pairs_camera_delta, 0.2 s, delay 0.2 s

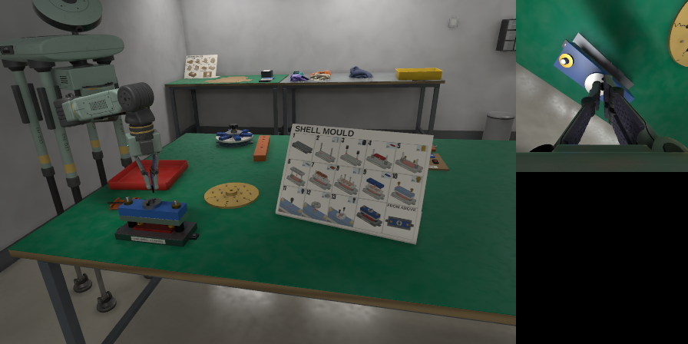R -310 29 986, 4 92 38, 89 -21 41, 4. Base. Camera 552, -5 -92 -38

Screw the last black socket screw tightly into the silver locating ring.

position x=+1 y=+22 z=+10 rotation rx=+0.0 ry=+0.0 rz=-0.1 grip=-4 | base forward=+0 left=+0 turn_left=+0.0
